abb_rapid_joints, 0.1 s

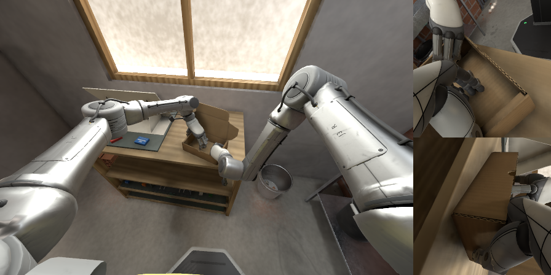R joints 97 23 -143 113 1 -75 91, 616 -60 811, 67 -44 -59, 55 84 -1, 6, tips 18 45 133, 26 67 134, 7 68 135, -11 68 131. L joints 75 33 -79 67 113 -72 -84, 685 108 807, 11 14 -99, 56 81 17, 94, tips 10 4 134, 25 -104 136, 5 -109 134, -11 -102 132. Torso joints 696. Base. Head 3 45. Camera 138 5 1397, 71 4 -71, 6 -100 0
T_ROB_R: MoveAbsJ [97.0,22.6,-142.7,113.3,1.4,-74.7,90.7], vmax, fine, tool0;
T_ROB_R: g_MoveTo 5.7;
T_ROB_R: Set_thumb [17.8,45.3,132.8];
T_ROB_R: Set_index [25.9,66.5,134.5];
T_ROB_R: Set_middle [6.6,67.8,135.3];
T_ROB_R: Set_ring [-10.8,68.4,131.4];
T_ROB_L: MoveAbsJ [75.1,33.3,-79.1,67.1,113.0,-72.0,-83.9], vmax, fine, tool0;
T_ROB_L: g_MoveTo 94.0;
T_ROB_L: Set_thumb [9.7,3.8,133.5];
T_ROB_L: Set_index [24.5,-104.1,135.5];
T_ROB_L: Set_middle [5.3,-108.8,134.2];
T_ROB_L: Set_ring [-11.2,-101.9,131.6];
Set_torso [695.6];
Set_base [0.0,0.0,0.0];
Set_head [3.3,44.7];

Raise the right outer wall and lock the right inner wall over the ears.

T_ROB_R: MoveAbsJ [96.8,22.3,-142.7,113.2,1.6,-75.3,90.5], vmax, fine, tool0;
T_ROB_R: g_MoveTo 0.0;
T_ROB_R: Set_thumb [20.8,61.3,125.8];
T_ROB_R: Set_index [24.9,63.5,133.5];
T_ROB_R: Set_middle [5.6,61.8,132.3];
T_ROB_R: Set_ring [-10.8,61.3,129.4];
T_ROB_L: MoveAbsJ [75.0,32.8,-80.0,67.2,111.9,-71.6,-83.6], vmax, fine, tool0;
T_ROB_L: g_MoveTo 91.9;
T_ROB_L: Set_thumb [9.8,1.2,134.0];
T_ROB_L: Set_index [24.7,-103.5,135.6];
T_ROB_L: Set_middle [6.4,-109.5,135.2];
T_ROB_L: Set_ring [-11.2,-101.7,131.6];
